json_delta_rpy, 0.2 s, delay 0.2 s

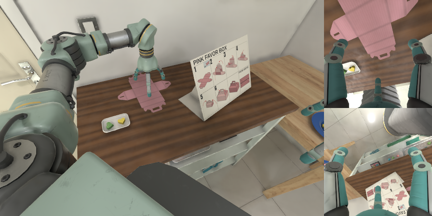R 416 -176 308, 0 0 -100, 0 100 0, 142, tips 0 -82 147, 71 41 147, -71 41 147. L 535 407 127, 0 -1 -100, 91 -41 0, 142, tips 0 82 147, 71 -41 147, -71 -41 147. Base. Head 33 49. Camera 92 44 590, 55 36 -75, 54 -84 0

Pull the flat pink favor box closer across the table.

{"left": {"position": {"x": 11.0, "y": 14.8, "z": -27.7}, "rotation": {"roll": -0.1, "pitch": 0.0, "yaw": 4.9}}}
